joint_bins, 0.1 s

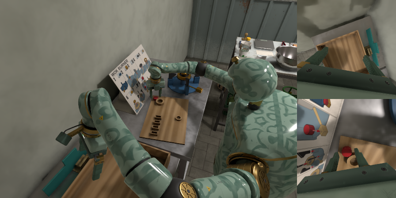R joints 92 41 -76 77 -138 118 50, 595 -281 43, 1 0 -100, -81 -58 -1, 48. L joints 148 45 -117 79 146 -130 129, 551 388 308, 17 29 -94, 84 -54 -2, 110. Torso joints 258. Base. Camera 246 588 815, 32 -69 -65, -92 -40 -3

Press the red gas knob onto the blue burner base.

125 128 128 128 128 125 129 112 128 128 128 128 128 128 128 255 128 128 128 128
